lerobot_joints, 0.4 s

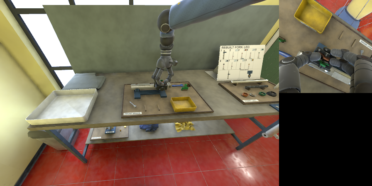R joints 133 24 -128 105 -69 45 38, 689 -139 119, -23 -3 -97, -54 83 11, 26, tips 0 -25 159, 15 23 160, -15 24 160. Torso joints 458. Base. Camera 141 -1 485, 77 3 -64, 4 -100 0
{"j1.pos": 132.8, "j2.pos": 23.9, "j3.pos": -128.5, "j4.pos": 104.7, "j5.pos": -69.4, "j6.pos": 44.9, "j7.pos": 37.5, "grip.pos": 17, "thumb_x.pos": 0.0, "thumb_y.pos": -24.6, "thumb_z.pos": 158.9, "index_x.pos": 15.2, "index_y.pos": 23.4, "index_z.pos": 160.3, "middle_x.pos": -15.2, "middle_y.pos": 23.5, "middle_z.pos": 160.2, "t1.pos": 458.4, "forward.pos": 0.0, "left.pos": 0.0, "turn_left.pos": 0.0}

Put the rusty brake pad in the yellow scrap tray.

{"j1.pos": 132.8, "j2.pos": 24.0, "j3.pos": -128.4, "j4.pos": 104.9, "j5.pos": -69.4, "j6.pos": 44.8, "j7.pos": 37.7, "grip.pos": 17, "thumb_x.pos": 0.0, "thumb_y.pos": -24.6, "thumb_z.pos": 158.9, "index_x.pos": 15.2, "index_y.pos": 23.3, "index_z.pos": 160.4, "middle_x.pos": -15.2, "middle_y.pos": 24.0, "middle_z.pos": 160.3, "t1.pos": 458.4, "forward.pos": 0.0, "left.pos": -0.1, "turn_left.pos": 0.0}
